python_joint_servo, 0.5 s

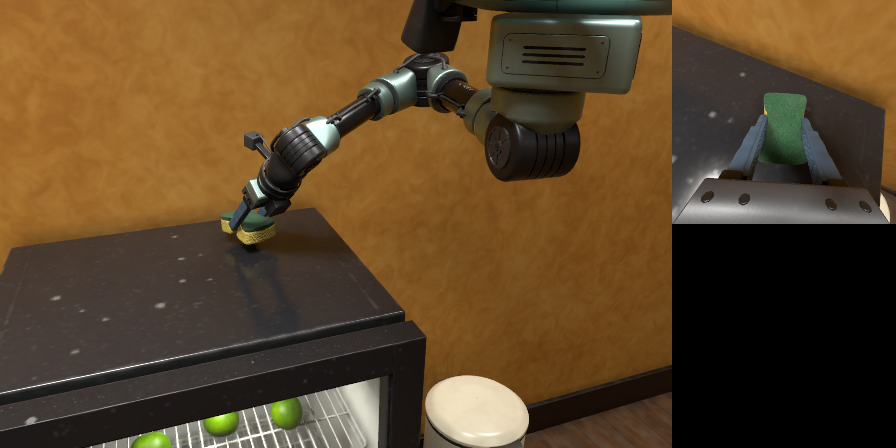R joints 50 100 -101 125 47 -86 -74, 540 -10 929, 65 -30 -70, -41 -91 0, 45. Torso joints 507. Camera -25 777 1330, 40 -83 -40, -90 -43 -1
arm.servo_j([0.877, 1.737, -1.757, 2.189, 0.812, -1.506, -1.294])
arm.gripper.move(0.045)
torso.move(0.507)

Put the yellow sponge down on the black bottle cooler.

arm.servo_j([0.862, 1.699, -1.811, 2.181, 0.748, -1.487, -1.273])
arm.gripper.move(0.043)
